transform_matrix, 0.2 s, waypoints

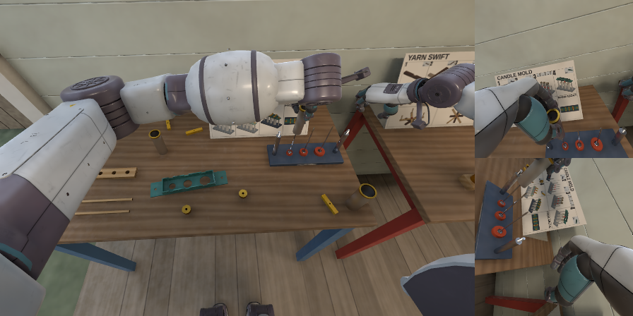R 648 -516 175, 33 -33 -88, 70 71 0, 45, tips 21 25 153, 30 90 155, 6 91 154. L 587 -235 243, 9 -30 -95, -97 -26 -1, 20, tips 21 -36 153, 34 -76 154, 9 -77 155. Base. Head -3 55. Camera 105 -4 694, 57 -3 -82, -5 -100 0
right matrix: -0.628 0.703 0.334 0.648 0.620 0.711 -0.331 -0.516 -0.470 -0.001 -0.883 0.175; gripper: 0.045; thumb: 0.021 0.025 0.153; index: 0.030 0.090 0.155; middle: 0.006 0.091 0.154
left matrix: 0.243 -0.966 0.089 0.587 -0.919 -0.258 -0.298 -0.235 0.310 -0.009 -0.951 0.243; gripper: 0.020; thumb: 0.021 -0.036 0.153; index: 0.034 -0.076 0.154; middle: 0.009 -0.077 0.155
base: 0.000 0.000 0.000
head: -0.053 0.961

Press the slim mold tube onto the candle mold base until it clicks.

right matrix: -0.628 0.703 0.334 0.648 0.620 0.711 -0.331 -0.517 -0.471 0.000 -0.882 0.175; thumb: 0.022 0.025 0.153; middle: 0.006 0.091 0.155
left matrix: 0.243 -0.966 0.090 0.587 -0.919 -0.258 -0.298 -0.234 0.311 -0.010 -0.950 0.204; gripper: 0.005; thumb: 0.022 -0.056 0.147; index: 0.032 -0.067 0.151; middle: 0.009 -0.066 0.150
head: -0.053 0.960
